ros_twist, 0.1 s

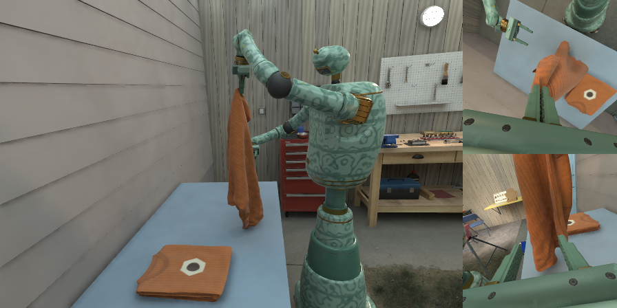R 440 -188 329, 8 98 -18, 100 -8 -1, 61. L 460 44 716, 11 -31 -94, -13 94 -33, 3. Base. Camera 437 1207 723, 8 -96 -25, -100 -6 -7

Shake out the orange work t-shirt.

right_twist: {linear: {x: 0.000, y: 0.000, z: 0.000}, angular: {x: 0.00, y: 0.00, z: 0.00}}
right_gripper: {position: 0.061}
left_twist: {linear: {x: -0.023, y: -0.049, z: -0.005}, angular: {x: 0.00, y: 0.00, z: -0.18}}
left_gripper: {position: 0.000}
cmd_vel: {linear: {x: 0.027, y: -0.042}, angular: {z: 0.19}}
